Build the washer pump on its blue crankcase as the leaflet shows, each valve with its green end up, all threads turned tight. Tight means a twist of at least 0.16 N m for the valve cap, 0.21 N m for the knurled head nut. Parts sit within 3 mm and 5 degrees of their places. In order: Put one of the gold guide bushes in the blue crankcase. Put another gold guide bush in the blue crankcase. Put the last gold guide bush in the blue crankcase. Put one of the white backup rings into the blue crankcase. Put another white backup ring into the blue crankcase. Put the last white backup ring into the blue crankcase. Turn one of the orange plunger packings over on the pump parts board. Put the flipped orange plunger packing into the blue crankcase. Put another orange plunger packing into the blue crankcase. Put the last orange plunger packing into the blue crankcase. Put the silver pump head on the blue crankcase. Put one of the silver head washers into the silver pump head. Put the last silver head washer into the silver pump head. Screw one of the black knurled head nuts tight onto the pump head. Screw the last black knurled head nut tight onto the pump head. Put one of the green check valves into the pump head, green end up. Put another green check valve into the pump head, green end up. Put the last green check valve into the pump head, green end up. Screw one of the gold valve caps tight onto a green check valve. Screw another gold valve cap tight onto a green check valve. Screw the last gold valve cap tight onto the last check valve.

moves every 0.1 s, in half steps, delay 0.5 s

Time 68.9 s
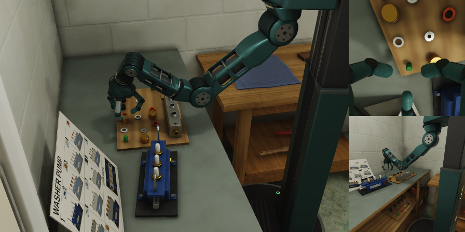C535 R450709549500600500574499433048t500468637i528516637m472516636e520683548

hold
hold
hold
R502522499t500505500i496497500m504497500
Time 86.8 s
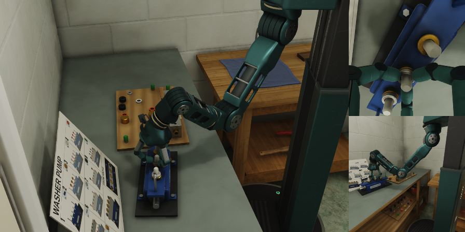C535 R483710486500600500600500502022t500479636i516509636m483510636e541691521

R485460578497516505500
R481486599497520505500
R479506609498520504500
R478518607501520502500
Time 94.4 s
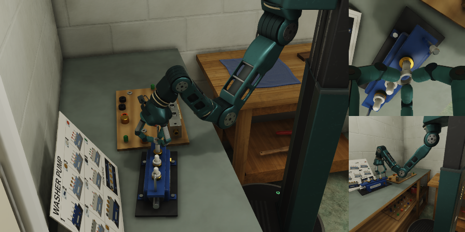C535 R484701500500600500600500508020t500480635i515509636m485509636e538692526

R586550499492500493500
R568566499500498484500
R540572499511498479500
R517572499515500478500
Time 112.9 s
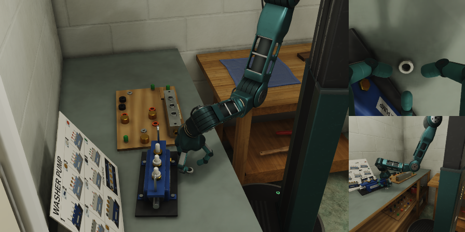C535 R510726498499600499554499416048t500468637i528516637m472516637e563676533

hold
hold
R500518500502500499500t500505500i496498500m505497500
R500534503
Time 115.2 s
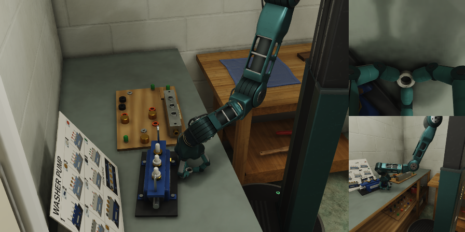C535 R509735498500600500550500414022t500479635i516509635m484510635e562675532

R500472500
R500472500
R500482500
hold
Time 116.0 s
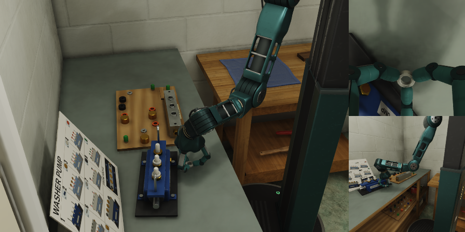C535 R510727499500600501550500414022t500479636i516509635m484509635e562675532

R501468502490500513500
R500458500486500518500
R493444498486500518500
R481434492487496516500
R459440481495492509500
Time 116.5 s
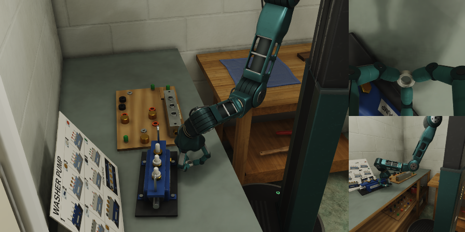C535 R510725498499600499550500414022t500479636i516509635m484509635e563675533

R440452473501490504500
R437462478501490502500
R444468491503492500500
R464472513506492498500
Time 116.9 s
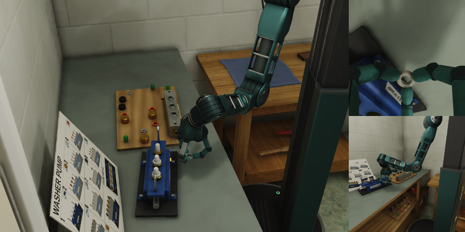C535 R508715498486599490551498414022t500479636i516509635m484509635e566677536

R482474529509492495500
R475480530510492490500
R461486521512492483500
R456496512512494483500t500503498i496496497m504497498
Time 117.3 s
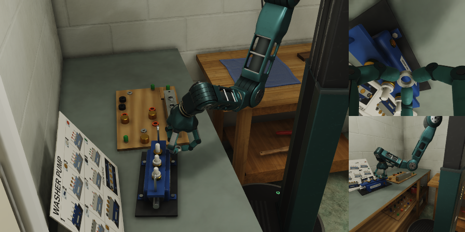C535 R496704493484598488557499418022t500479636i516509635m484509635e557672529

R461504505510496487500
R476512501507496492500i496496497m504497498
R488514502502498496500i496496498m504497498
Ri496496498m504497498
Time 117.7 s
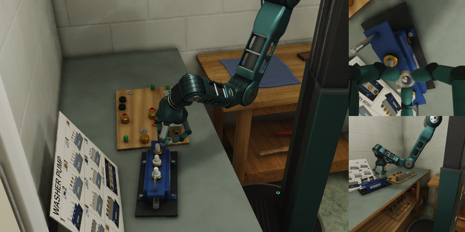C535 R490699499491599494562501422022t500479636i516509635m484509635e550668528

R500502500500500500500i496496498m504497498
Ri496496497m504497497
Ri496496497m504497497
R500502500i496496497m504497497
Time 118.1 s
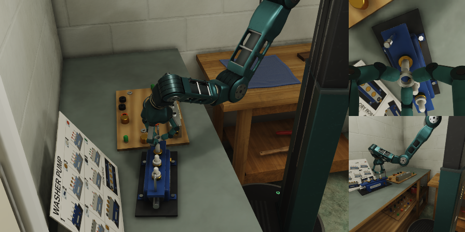C535 R483701500500600500565500424022t500479635i516509635m484509635e544664525

R500510500i496496497m504497498
R501518502i496496497m504497498
R500522500i496496497m504497498
R500522500i496496497m504496497
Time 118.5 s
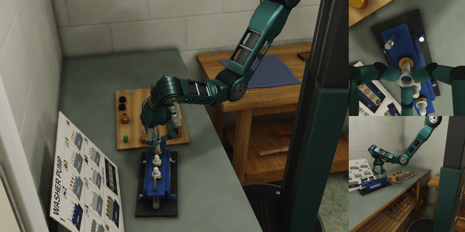C535 R483702500501600500565500424022t500479635i516509636m484509636e544664525

R500524500i496496497m504496497
R500526500i496496497m504496497
R500524500i496496497m504496497
R500520500i496496497m504496497
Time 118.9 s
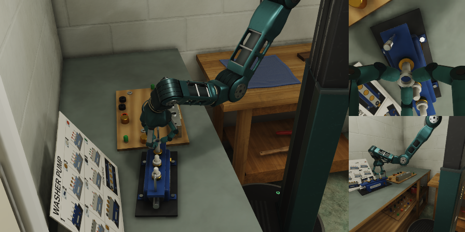C535 R483704500501600500565500424022t500479635i516509636m484509636e544665526

R500514500i496496497m504496498
R500508500i496496497m504496498
Ri496496497m504496497
Ri496496497m503496497
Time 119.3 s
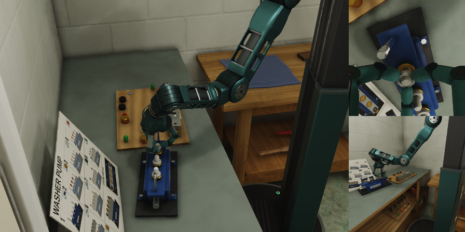C535 R483710500501600500565500424022t500479635i516509636m484509636e545666526

Ri496496497m504496497
Ri496496497m503496497
Rt500502499i497497498m503497498
R500498500t500501500i499499500m501499500
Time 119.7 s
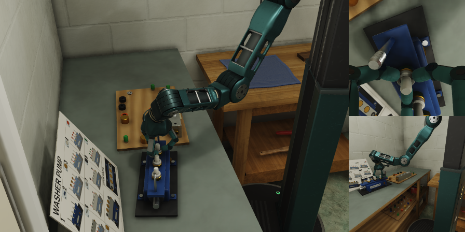C535 R483712500501600500565500424022t500479635i516509636m484509636e545666527

R500496500t500499500i501500500m499500500
R500494500t500499500i501501500m499501500
R500488500t500498499i502501499m498501499
R500474500t500497500m498501500
R500458500t500494500i506503500m495503500
R498436501t500493501i509505501m492504501
R497422505500500500500
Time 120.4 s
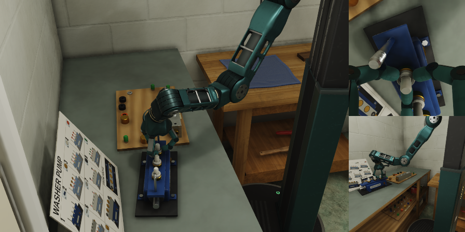C535 R483712500501600500565500424024t500478636i517510636m483510636e545666527

R489430524
R479452545501502502500m498501500
R467482567
R457508585500502500500
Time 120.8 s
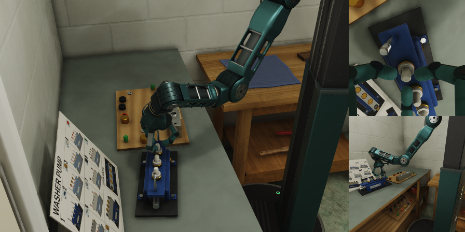C535 R483703500500600500565500424036t500472636i522513636m478513636e544664526

R455526592500504500500
R457534588
R459538586501502502500
R459538586501502502500
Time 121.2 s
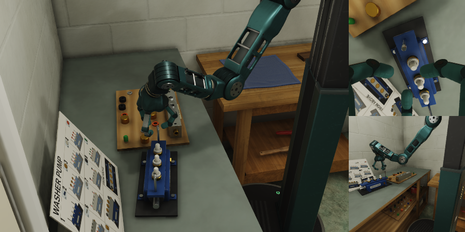C535 R479692509499600500564501423044t500470636i526515637m474515636e540663528

R456540586500504503500
R456540586
R457538588501504502500
R457538588
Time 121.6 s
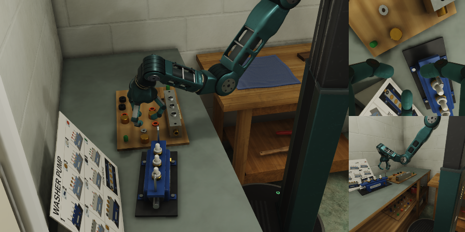C535 R469699528500600500562500422044t500470636i526515637m474515636e537665538

R457538585501502504500
R457538585501504504500
R459538583
R461538579
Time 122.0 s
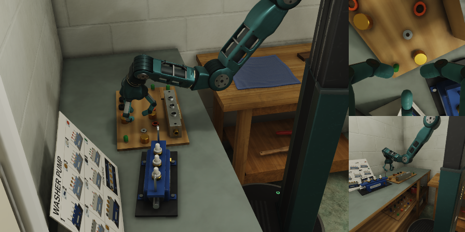C535 R460707547499600500560501420044t500470636i526515637m474515636e534664547

R467534567500502503500
R474528551
R483524534501502502500
R489518519
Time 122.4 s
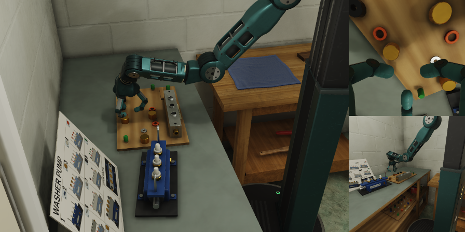C535 R450716566498600500559501419044t500470636i526515637m474515636e528660555

R496510508
hold
hold
hold
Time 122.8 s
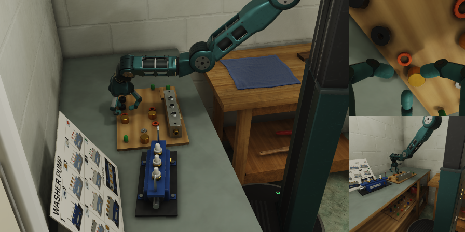C535 R444723578497600500558502418044t500470636i526515637m474515636e521654560

R500514497
R500528497
R499532498
R500528500
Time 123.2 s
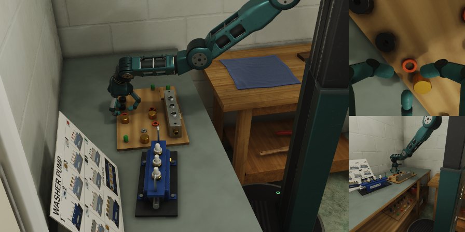C535 R444724579497600500557502418044t500470636i526515637m474515636e520653561

R500522500
R500516500
R498508501
R500506500
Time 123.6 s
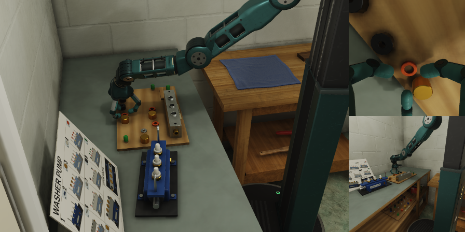C535 R444729579497600500557502418044t500470636i526515637m474515636e518651561

hold
hold
R500508500t500506500i496498501m504497500
Ri491495501m509495500
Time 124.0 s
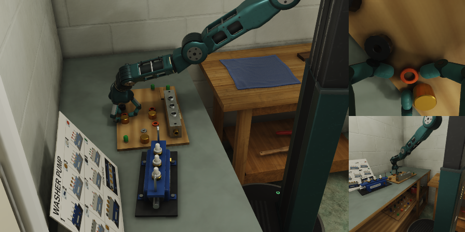C535 R444732579497600500557502418044t500470636i526515636m474515636e515646561

Rt500505500i491495501
Rt500503500i497498501m504498500
Ri497498501m502499500
Rt500502500
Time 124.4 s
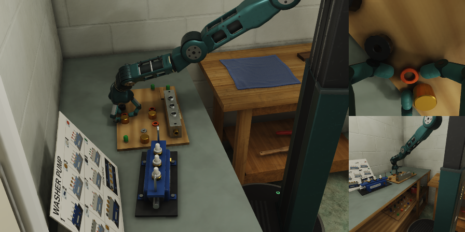C535 R444732579497600501557502418043t500471636i526515635m474515636e514645561

Rt500503501m501499501
Rt500502499i497498499m504497498
Rt500509494i488493492m513492491
R502508499500500500500t500515489i480489484m519489483
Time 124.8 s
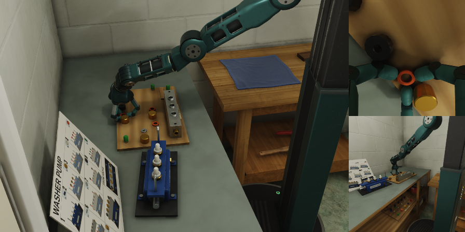C535 R444732579497600501557502418027t500477636i519511635m482510636e514645561

R502504499t500512492i483490488m514492489
Rt500510494i486492491m512493491
Rt500508495i488493493m510494493
Rt500507496i489494494m509495494
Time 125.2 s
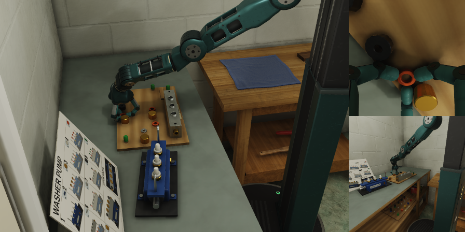C535 R444732579497600501557502418022t500478635i517510634m486508634e514645561

Ri491494495m507496495
Rt500506497i492495496
Ri492495496m506497496
Rt500505497i493495496m505497496
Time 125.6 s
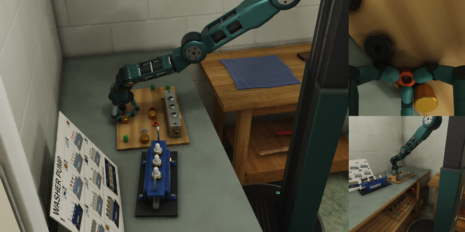C535 R444732579497600501557503418020t500479634i516509633m487508634e515646561

Rm505497497
R503502500t500505498i494496497m504497497
R503498500i494496497
R500492500i494496497
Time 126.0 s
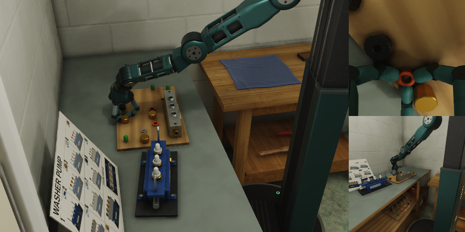C535 R444732579497600501557503418021t500478635i516509634m487508634e515646561

R500486500
R500480500m503498497
R500474500t500505497i496497497m503498498
R500460497t500504497i498497498m502498499
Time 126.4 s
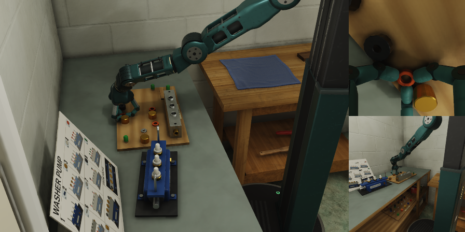C535 R444732579497600501557502418021t500478635i516509634m486508634e516648561

R504444492500498500500t500503497i499498499m501499499
R510434474500492500500i499498500m500499500
R520434448500486500500i499498500m500499500
R527442428500482500500t500507497i496496499m503497499
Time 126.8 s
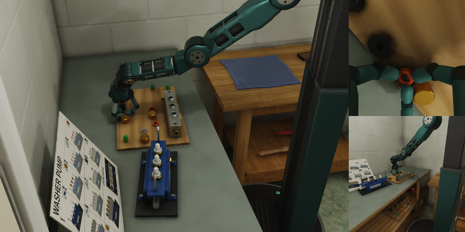C535 R444728579497600501557503418021t500478636i515509634m487508634e519651561

R529454414499478498500i495495498m504497498
R532466408499476498500i495495498m504496499
R534474407499476498500t500505498i496496498m502497499
R535478406500476500500i498499499m500500499
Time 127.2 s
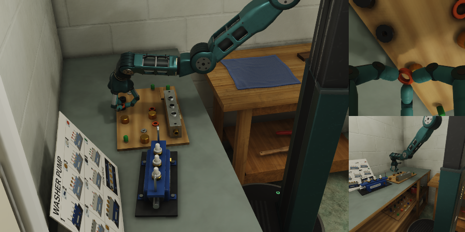C535 R446715573496600501562503421021t500478635i516509634m486508634e525658558

R535478406500476500500t500497503i505503503m493504503
R532480408499478498500
R521488443499486498500
R505496481
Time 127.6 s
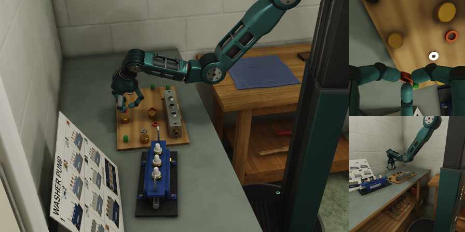C535 R453706553496600500574503433012t500483634i512507633m490506633e532664550

hold
hold
R500500503
hold
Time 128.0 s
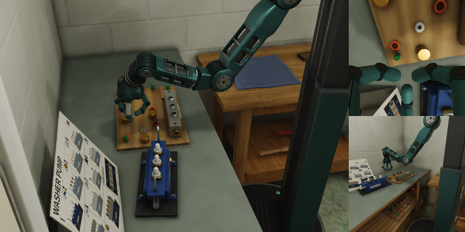C535 R460702535496600499584503445021t500481636i516509636m484509636e537666544

Rt500499500i501501500
R498502501500502500500t500494500i506504500m494503500
R497504502500506500500t500488500i511506500m490506500
R492508506500514500500t500489501i510506501m490506501
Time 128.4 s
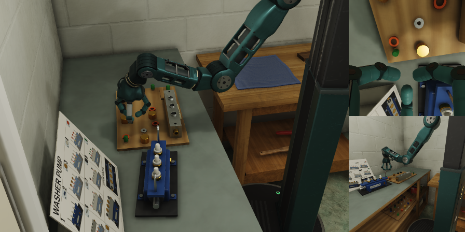C535 R459702536497600499584502445022t500480636i516509636m483510636e536666544

R489512509499520498500t500493500m493504500
R486514511500526497500i503502500m497502500
R483516514502532499500
R483520514502534499500
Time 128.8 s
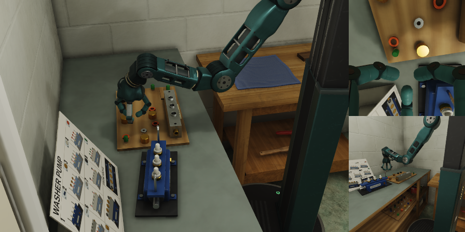C535 R459703536497600499583502444034t500474637i521512636m479512636e536666544

R483520514499532498500
R484520515499532498500
R484522515502532499500
R484520512502528499500
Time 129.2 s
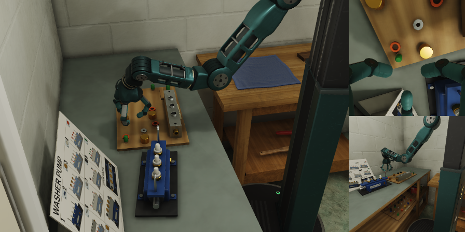C535 R456706538498600500570501429048t500467637i528516637m472516637e532662543

R487518510500522500500
R491516507500516500500
R495514504502512499500
R498508501
